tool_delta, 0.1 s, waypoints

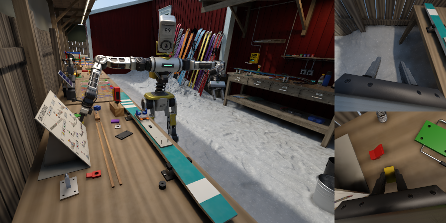R -571 498 1012, -38 91 -12, -30 0 95, 25. L 371 291 1067, 11 76 -63, -98 0 -17, 50. Base. Camera 515, 2 36 93, 100 -6 0

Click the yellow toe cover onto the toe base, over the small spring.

R500498490500500500475 L493501489499500501500 B500500500
